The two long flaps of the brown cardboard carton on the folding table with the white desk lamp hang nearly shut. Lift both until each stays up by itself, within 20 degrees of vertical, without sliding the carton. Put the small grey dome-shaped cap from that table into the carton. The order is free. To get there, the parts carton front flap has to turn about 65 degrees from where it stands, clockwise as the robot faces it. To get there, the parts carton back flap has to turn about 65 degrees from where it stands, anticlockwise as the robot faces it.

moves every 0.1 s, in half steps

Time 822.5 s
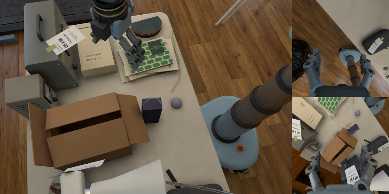C567 R485617331500600500585500447104e514532400 L615646184500600500415500553104e654610248

hold
R500500500498502500500
R500502498496506501500
R501508494494512501500 L500498502
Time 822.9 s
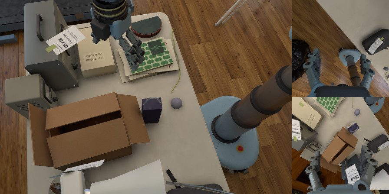C567 R485618331500600499584499446104e514533401 L614646184500600501415500553104e654610248

R500512488490518502500
R501518484486524503500
R500520482482528504500
R500522480480532502500
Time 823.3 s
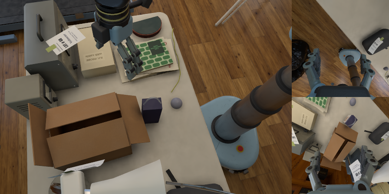C567 R485622327496599488572494431104e513540405 L615646184500600500415500553104e654610249

R498522478482532502500
R498522478482532504500
R497520476482532504500
R499520474480532502500e501586516
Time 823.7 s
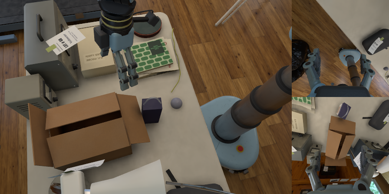C567 R484626322490597477553485417104e512554410 L615646184500600500415500553104e654610249

R499522476482532502500e502556508
R499522474482532504500e500518502
R497522476482532504500e500508498
R498520478482532502500e503536505
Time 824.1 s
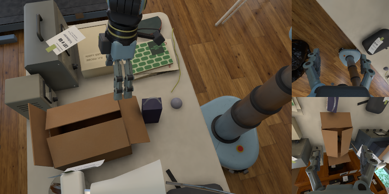C567 R484631317482593468533475409104e513562412 L615646184500600500415500553104e654610249

R498520478482532502500e510572510
R498518478480532502500e509580506
R498518478480532502500
R498516480480530502500
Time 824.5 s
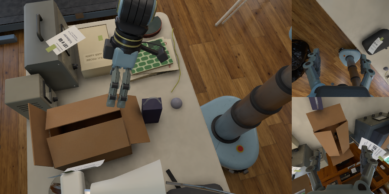C567 R483635313473588461511462408104e515576413 L614646184500600500415500553104e654610249

R500518482480530502500
R498518482480532502500
R499516484480532502500
R499516486480530502500
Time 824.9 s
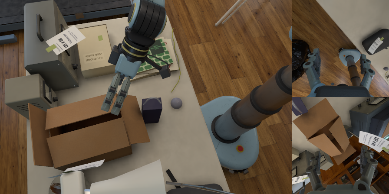C567 R483639309462581456491449414104e518590413 L614646184500600500415500553104e654610249

R500516488480530502500
R498514488480530502500
R498512490480530502500
R498514492478530502500
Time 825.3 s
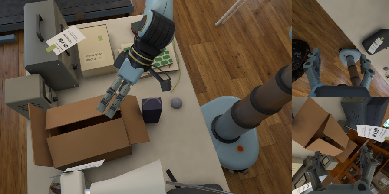C567 R482642307451574454474437427104e524603411 L614646184500600500415500553104e654610249

R501514496478530502500
R501512496478530502500
R500512498480530500500
R500514498478530500500
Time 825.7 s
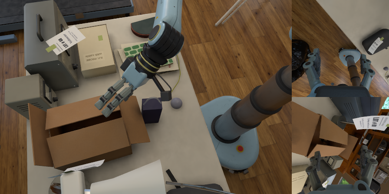C567 R482645306441567455460427445104e532615409 L615646184500600500415500553104e654610249

R502514500478530502500
R504516501478530502500
R502516502478530500500
R501520504478530500500
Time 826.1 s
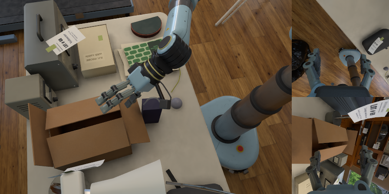C567 R482649306431559459450419468104e542626405 L615646184500600500415500553104e654610249

R501522506480530502500
R500526510480530502500
R498528513480532502500
R497532515480530504500
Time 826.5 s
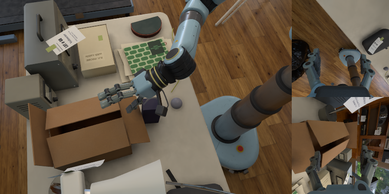C567 R482654308421553468447416492104e553635401 L615646184500600500415500553104e654610249

R497534515482526504500
R498528513488520502500
R500518510492514502500
R499510506
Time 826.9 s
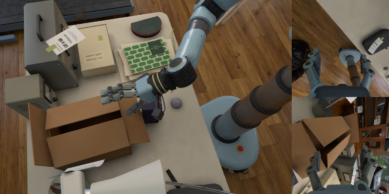C567 R482660311417549474448415506104e561640398 L615646184500600500415500553104e654610249

R498504502498502502500
R500500500
R502500500500500500500
hold
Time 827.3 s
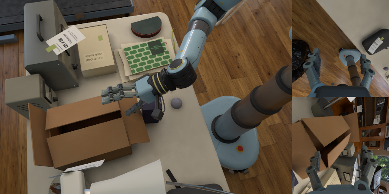C567 R482660311416549474449414506104e562640397 L615646184500600500415500553104e654610249

R498502500
R494510499
R485516495
R474518493
